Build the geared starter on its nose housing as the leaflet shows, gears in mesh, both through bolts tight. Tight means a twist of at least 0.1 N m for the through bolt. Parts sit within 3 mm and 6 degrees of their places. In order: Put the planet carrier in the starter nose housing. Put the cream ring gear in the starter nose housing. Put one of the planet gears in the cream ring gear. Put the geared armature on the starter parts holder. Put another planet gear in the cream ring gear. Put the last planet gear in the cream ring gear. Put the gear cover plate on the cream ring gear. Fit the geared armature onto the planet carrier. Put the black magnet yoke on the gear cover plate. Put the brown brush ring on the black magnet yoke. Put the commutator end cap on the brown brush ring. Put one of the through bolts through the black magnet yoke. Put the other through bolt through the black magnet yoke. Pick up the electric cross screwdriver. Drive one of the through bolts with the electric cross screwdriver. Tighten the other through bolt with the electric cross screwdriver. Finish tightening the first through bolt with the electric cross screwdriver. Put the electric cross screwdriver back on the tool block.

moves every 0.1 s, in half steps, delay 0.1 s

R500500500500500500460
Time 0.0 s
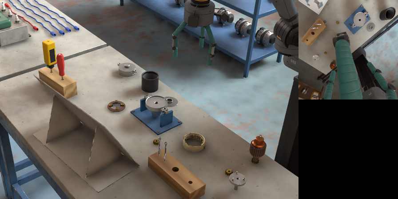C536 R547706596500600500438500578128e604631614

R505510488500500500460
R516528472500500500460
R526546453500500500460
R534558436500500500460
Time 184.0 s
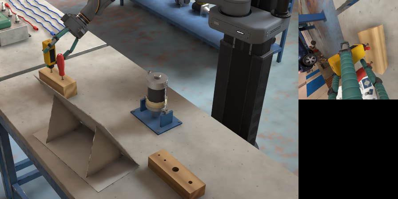C536 R397756679434557452511571569083e497687727

R483514488
R490508494
hold
hold
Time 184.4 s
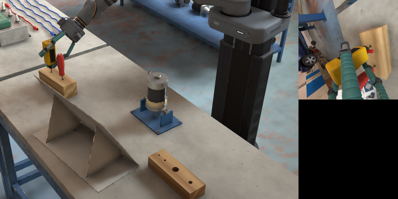C536 R395758677434557452511571569083e496690725

hold
R500500498500502500460
R500500498500500500460
R500500500500500500460
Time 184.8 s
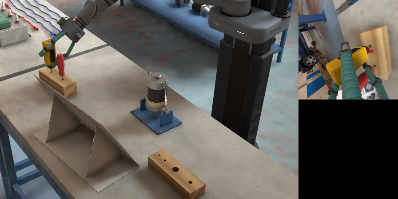C536 R395757677433557452511571569075e496690724

R500500500500500500460
R500500500500500500460
R500500500500500500490
R500502500500500500490
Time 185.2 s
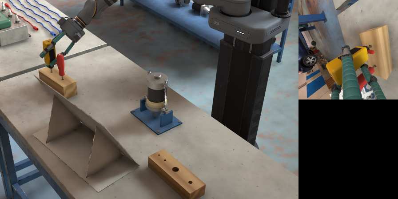C536 R395757677433557452511571569060e496690724

R500502500500500500490
R500502500500500500490
hold
hold
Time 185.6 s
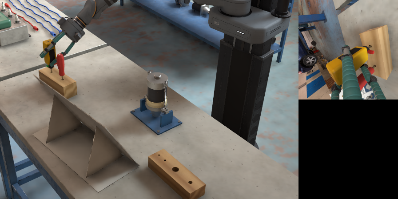C536 R395757677433557452511571569060e496690724

hold
hold
R500476498
R500448498
R500414500
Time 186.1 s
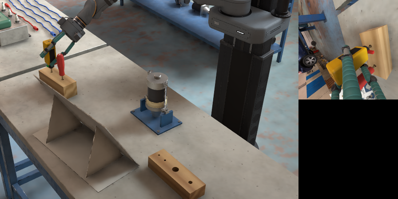C536 R394755677433557452511571569060e496686724

R506398499504496499500
R526404490507488496500
R548422478511480493500
R570440473513476493500
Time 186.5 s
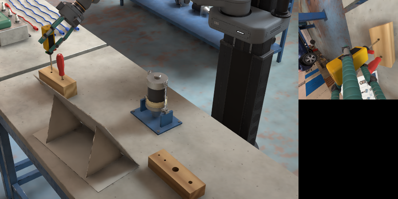C536 R397738676436559451509570571060e498672723

R583454470512474491500
R590462464510472491500
R590466464508472492500
R592468461507472494500
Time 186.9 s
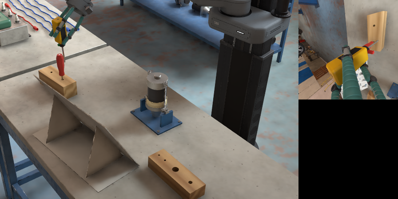C536 R416726669450567445497562578060e507654722

R592468463507470494500
R592470463506470492500
R592472463504470493500
R592474461503470495500
